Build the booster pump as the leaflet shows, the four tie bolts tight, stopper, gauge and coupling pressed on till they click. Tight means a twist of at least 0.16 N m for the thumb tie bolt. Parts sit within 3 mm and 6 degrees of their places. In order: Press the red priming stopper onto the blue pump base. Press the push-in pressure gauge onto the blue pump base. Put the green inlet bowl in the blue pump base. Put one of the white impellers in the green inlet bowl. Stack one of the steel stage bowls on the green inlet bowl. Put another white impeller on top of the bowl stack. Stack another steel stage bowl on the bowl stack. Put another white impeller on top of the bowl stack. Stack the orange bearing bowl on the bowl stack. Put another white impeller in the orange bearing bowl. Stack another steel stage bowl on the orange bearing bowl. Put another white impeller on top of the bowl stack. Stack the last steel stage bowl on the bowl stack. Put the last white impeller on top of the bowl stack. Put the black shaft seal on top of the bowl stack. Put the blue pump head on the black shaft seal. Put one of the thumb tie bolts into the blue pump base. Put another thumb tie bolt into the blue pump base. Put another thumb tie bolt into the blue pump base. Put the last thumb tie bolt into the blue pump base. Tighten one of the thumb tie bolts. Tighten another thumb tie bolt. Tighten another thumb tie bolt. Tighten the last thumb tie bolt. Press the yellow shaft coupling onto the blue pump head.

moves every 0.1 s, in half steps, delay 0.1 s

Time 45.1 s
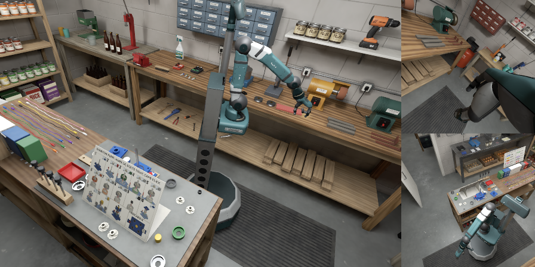C538 R675669535503599510595500468032t515514624i516579626m506543574e566580550

B529500463
B534499458
R500502498 B539499451
B543498447
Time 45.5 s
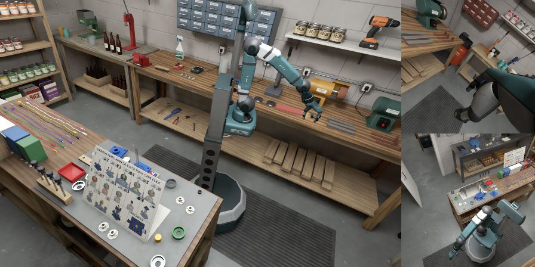C538 R686669522504599509591500459032t515514624i516579626m506543574e578580548

B547497442
B551497438
B555497436
R500502498500502500500 B558496432
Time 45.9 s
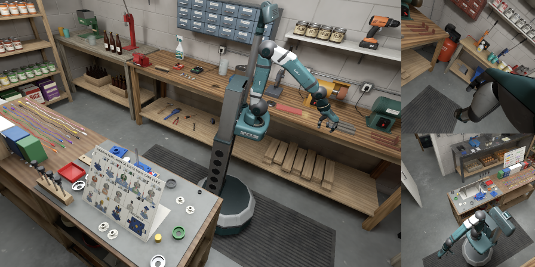C538 R700669498506599508584500445032t515514624i516579626m506543574e596580542

B562495428
B565495426
B568494425
R500504498 B569494422
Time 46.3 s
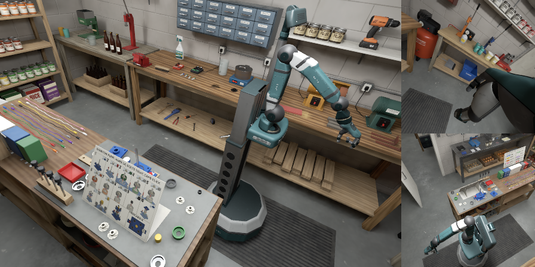C538 R712669464508599507570500428032t515514624i516579626m506543574e619580529

R499502498500500500500 B571494422
B573494421
B574493419
B576493418
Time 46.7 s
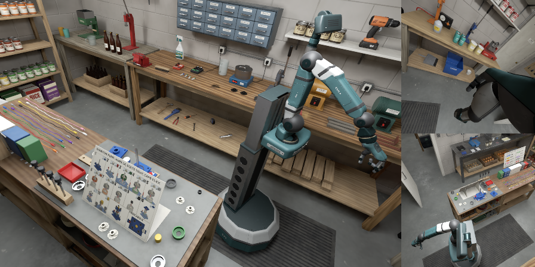C538 R717669423509599505551500414032t515514624i516579626m506543574e642580509

B576493419
B577493419
B576493418
B576493419
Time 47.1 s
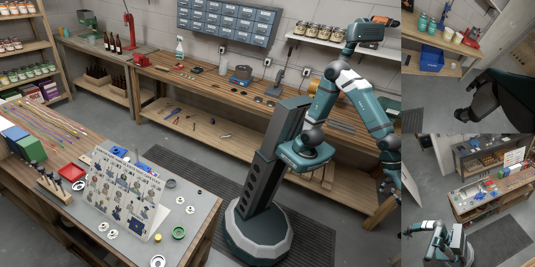C538 R711669380510599503527500404032t515514624i516579626m506543574e660580482

B576493419
B575494421
B574494421
B572494422
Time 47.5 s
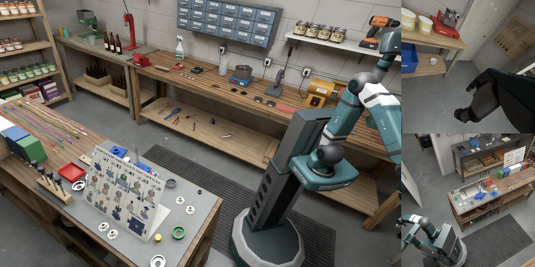C538 R696669340510599500503500400032t515514624i516579626m506543574e671580451

B570494424
R500502502 B567494428
B565495431
B562495435
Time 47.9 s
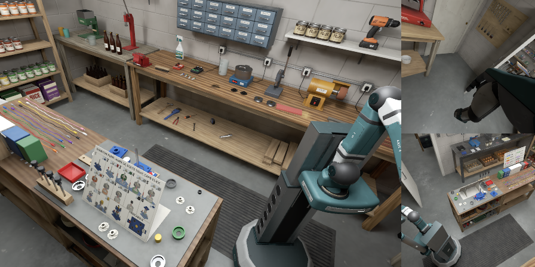C538 R672669307510599498480500402032t515514624i516579626m506543574e674580420

B560496437
B556496442
B552497446
B549497450
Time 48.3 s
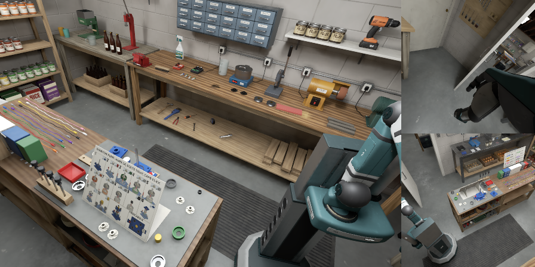C538 R647669285510599495461500408032t515514624i516579626m506543574e672580398

B545498455
B541498460
B536498465
R501502502 B532499470
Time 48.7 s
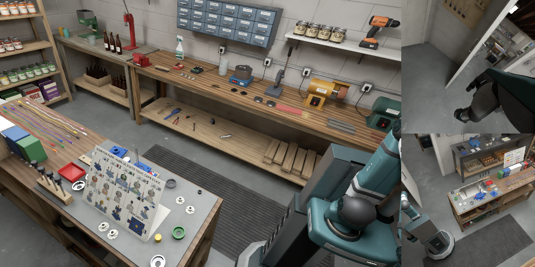C538 R626669271509599494448500415032t515514624i516579626m506543574e667580379

B527499477
B523500480
B518500485
R501500502 B513500488
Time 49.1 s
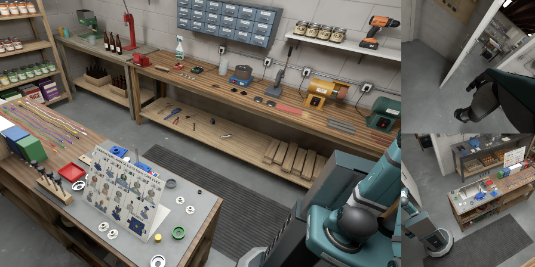C538 R613669264509599494441500419032t515514624i516579626m506543574e662580368

B508500492
B503500496
B501500494
B502500487
